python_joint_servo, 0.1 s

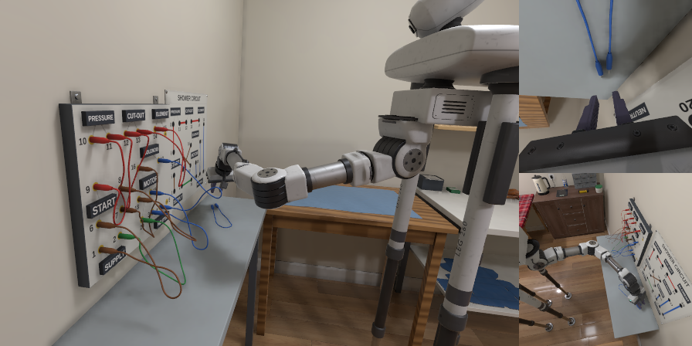R joints -16 75 84 89 -69 -61 -9, 790 -382 880, 27 -52 -81, 89 45 1, 26. Torso joints 644. Base. Camera 615 773 1247, 0 -97 -24, -100 -1 6
arm.servo_j([-0.281, 1.302, 1.458, 1.559, -1.196, -1.063, -0.160])
arm.gripper.move(0.026)
torso.move(0.644)
base.move(0.000, 0.000, 0.000)

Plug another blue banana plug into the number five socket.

arm.servo_j([-0.283, 1.276, 1.473, 1.550, -1.176, -1.042, -0.146])
